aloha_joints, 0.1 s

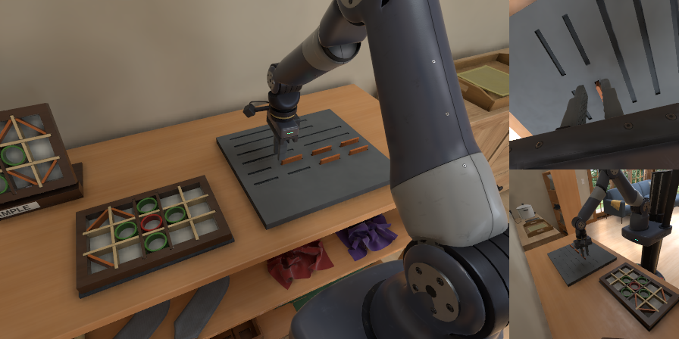R joints 3 51 78 0 50 -86, 566 -24 71, 0 0 -100, 99 -12 0, 22. Torso joints 524. Base. Camera 6 302 605, 67 -30 -68, -41 -91 0
[0.048, 0.890, 1.367, -0.001, 0.880, -1.494, 0.20, 0.524, 0.000, 0.000, 0.000]

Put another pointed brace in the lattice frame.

[0.116, 0.906, 1.353, 0.000, 0.879, -1.640, 0.20, 0.524, 0.000, 0.000, 0.000]
